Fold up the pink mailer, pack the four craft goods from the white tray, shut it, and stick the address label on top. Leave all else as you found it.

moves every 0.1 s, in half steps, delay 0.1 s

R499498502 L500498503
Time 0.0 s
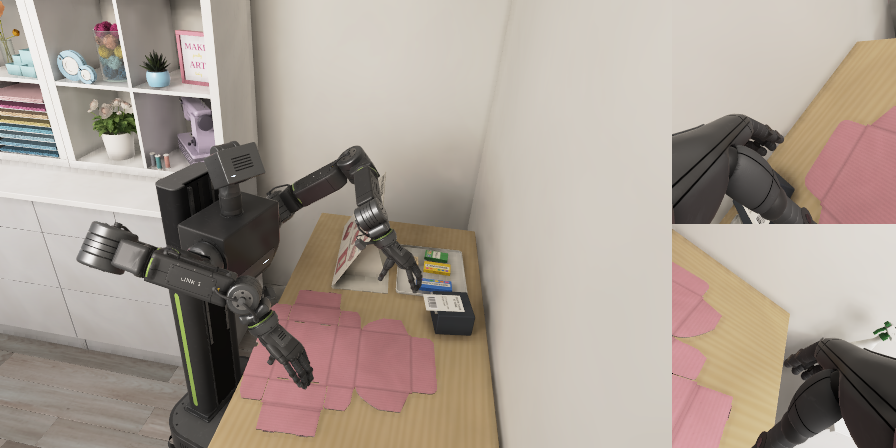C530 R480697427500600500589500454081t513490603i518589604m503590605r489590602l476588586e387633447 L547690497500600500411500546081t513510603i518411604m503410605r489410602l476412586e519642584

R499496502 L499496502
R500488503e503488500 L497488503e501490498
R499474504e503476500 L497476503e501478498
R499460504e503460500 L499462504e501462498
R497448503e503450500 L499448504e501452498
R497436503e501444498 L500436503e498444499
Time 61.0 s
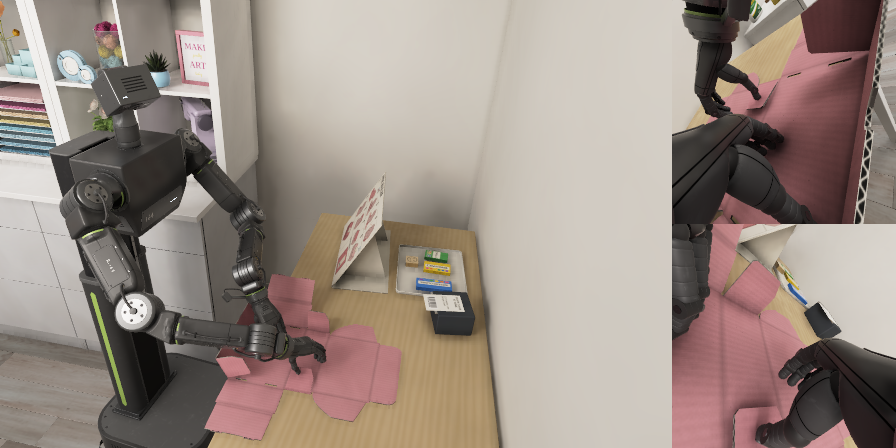C530 R488740472523597503576480562051t512507605i517570605m503571605r489571602l477573591e389689461 L457743499503600505437498578081t513510603i518411604m503409605r490410602l477413586e432694590

R497502492503498497500t501504500i500495500m500495500r500495500l500494500 Lm501504502
R492490485504498495500m500495500r500495500l500494500
R490478478t501505500i500495500m500495500r500495500l500494500
R488470474505500494500t500504500i500495500m500495500r500495500l500494500
R487466470t500504500i500495500m500495500r500495500l500494500
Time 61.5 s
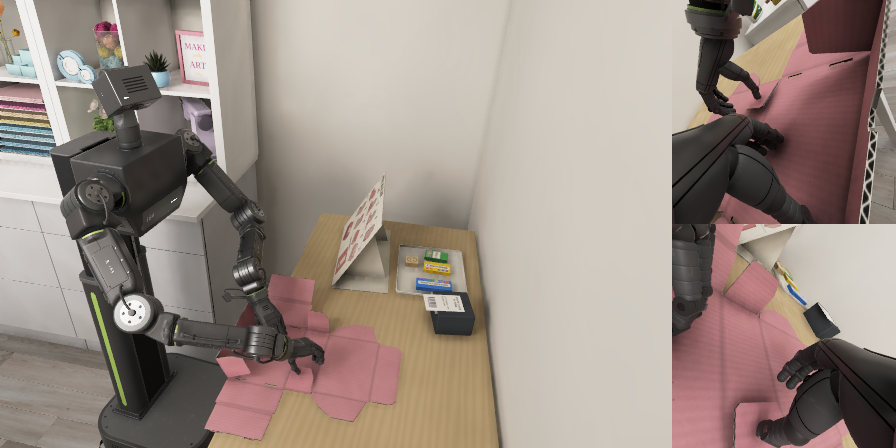C530 R487739470524597504575479562042t513511605i517565605m503566605r489566602l477566591e388689460 L457743499503600504437499578081t513510603i518411604m504411605r490410602l477413586e432695590

R486470467504500495500t500504500i500495500m500495500r500495500l500494500 Lm500502502
R486476467503498497500t500504500i500495500m500495500r500495500l500495500
R485480466501496496500t500505500i500495500m500495500r500495500l500495500
R486484467497490497500t500505500i500495500m500495500r500495500l500495500
R487488470493484496500t500505500i500495500m500494500r500496500l500495500
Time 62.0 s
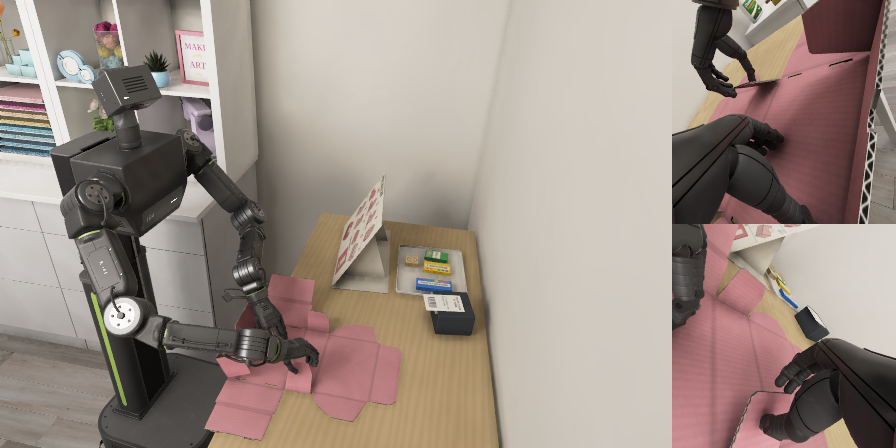C530 R484733464527596506574475562029t513517605i517558605m503559606r489558602l477557591e385687456 L457743499503600504437499578081t513510603i518411604m503410606r490410602l477413586e432695590

R487492475487478499500t500500499i500495500m500494500r500496500l500495500
R489496480482472500500t500499500i500495500m500494500r500496500l500495500
R486500483479466500500i500494500m500494500r500501500l500495500 Lm500502501
R486502483476462500500i500494500m500496500r500501500l500495500
R485504484473460500500i500494500m500499499l501495500
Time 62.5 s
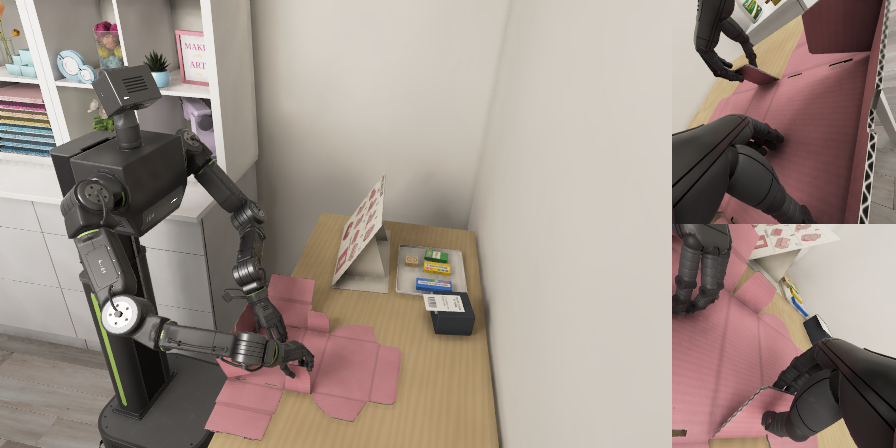C530 R482731459528596502564480574019t513519604i517550606m503551606r489555602l476550592e386685454 L457743499503600504437499578081t513510603i518411604m503411606r490410602l477413586e432695590

R485506484472460502500i500494500l501496500
R486504485472460502500t500509499i500496499m500496499r501499500
R488502487475462502500t502521495i500491496m500493498r501497499
R491502492482472500500t500507500i500498499m500495500r500495500l500499500
R494500495489484501500t500503500m500496500r500495500
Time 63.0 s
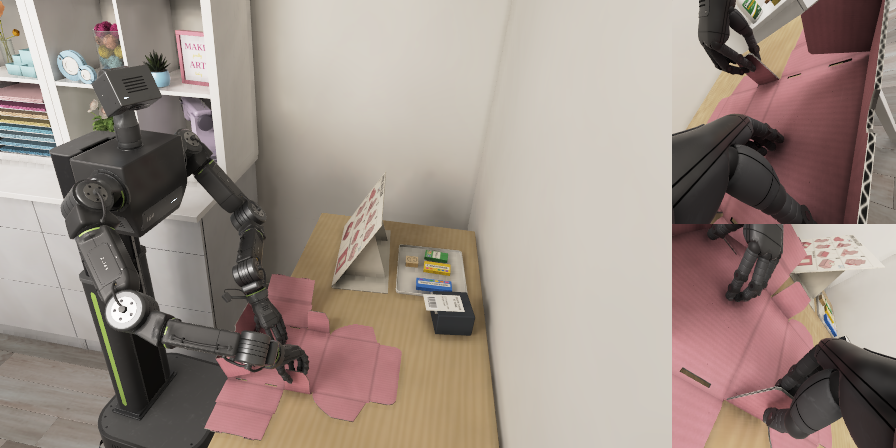C530 R479732455528596492541496591005t513526604i517541605m503546605r490555602l476544592e389681453 L457743499503600505437498578081t513510603i518411604m503410605r490410602l477413586e432695590

Rt500505499i499495498m500501500r500493500
Rt502519493i499490496m500497498r500489500
Rt504529486i498484492m501495496r500488500l501499500
Rt504529486
Rt504529486i498482490m500494498r501495498 Lm501502502
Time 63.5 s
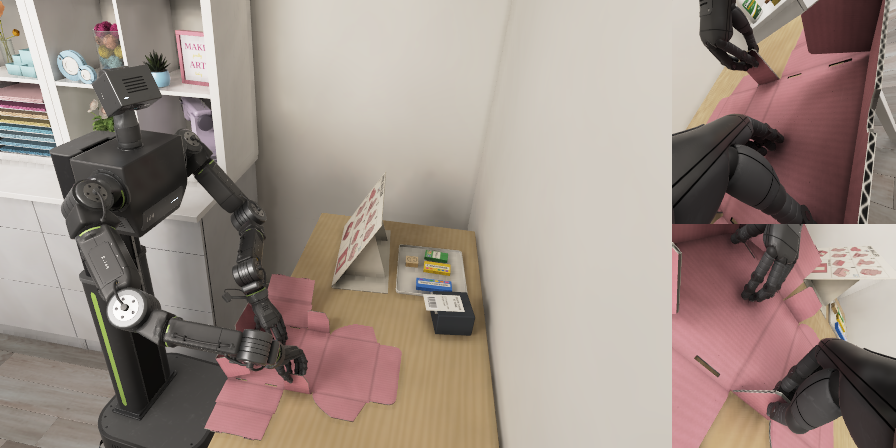C530 R479732454529595489535500594000t512530604i517539605m503542603r489543603l477544592e390680453 L457743499503600505437498578081t513510603i518411604m503410605r490410602l477413586e432695590

Ri497482490m500495498r501493497l500499500 L499510504
Rt505529485 L499498504
Rr501494497 L500482503e512486495
L505474494505508504500
R499500502500500500500 L510470485502518501500
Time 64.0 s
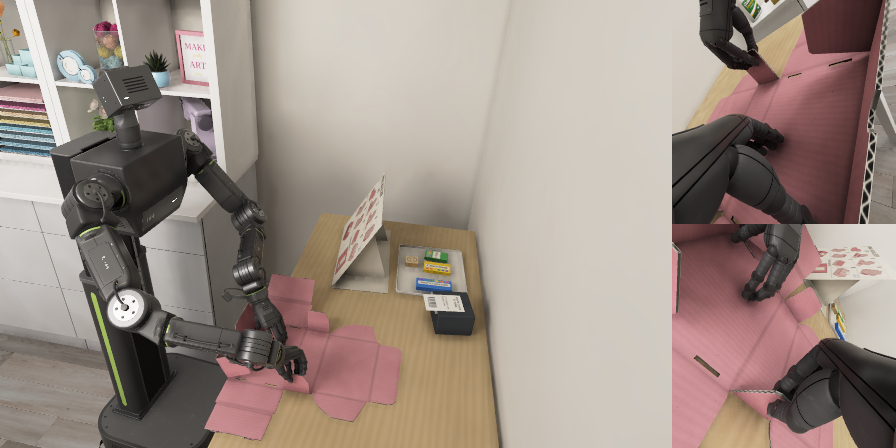C530 R479733454529595489535500594000t512529604i518539604m504541603r488542603l477542592e390680453 L457743499502600505437497578081t513510603i518411604m504410606r490410602l477413586e432694590

L517478475500532500500m500499499
L522490469497542497500
L526500467496544499500m499498498
L523506470496540499500
L520512477496530499500
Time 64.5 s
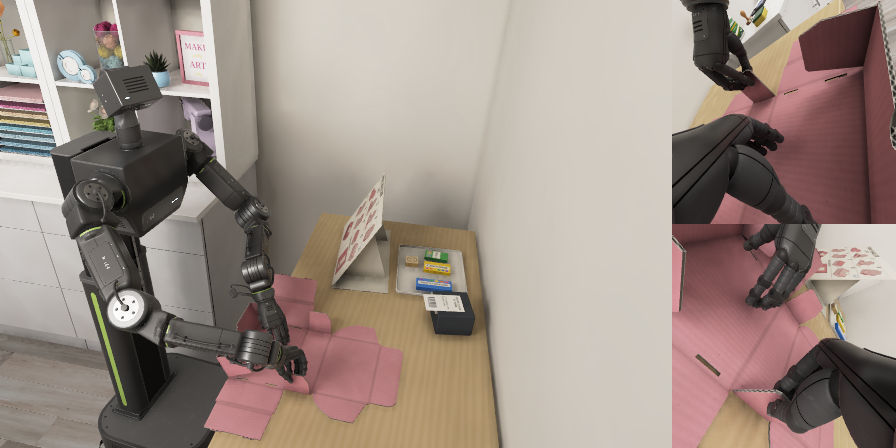C530 R479733454529595489534500594000t513530604i518539604m504541603r489541603l477542592e390680453 L460740494503600505454497589081t513510603i518411604m504411606r490410602l477413586e436689587

L512518484497522497500
Rm500497499r502494497l500499500 L508522491
L503526497498506499500
L500528500
L499528502
